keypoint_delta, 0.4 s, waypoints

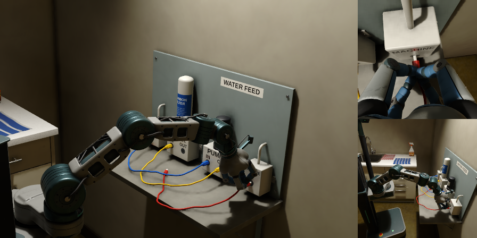R 260 774 1487, 42 86 30, -8 37 -93, 2, tips 0 -10 150, 5 0 148, 0 11 152, -11 0 153. Base. Camera 1698, 1 34 94, 100 -4 0

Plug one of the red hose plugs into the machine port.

R511501503494498508498495516t500525480i466500467m500459458r541500458 B500500500
